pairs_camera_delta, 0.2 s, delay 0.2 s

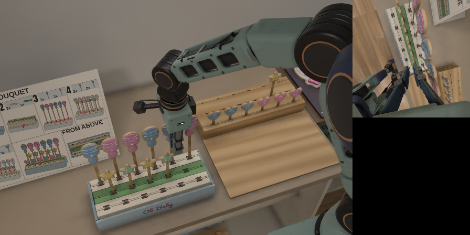R -1 73 1064, 3 62 78, -32 -74 59, 15. Base. Camera 1095, -3 -65 -76

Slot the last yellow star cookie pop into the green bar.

position x=+97 y=-16 z=+18 rotation rx=-0.2 ry=+0.3 rz=-0.1 | base forward=+0 left=+0 turn_left=+0.0
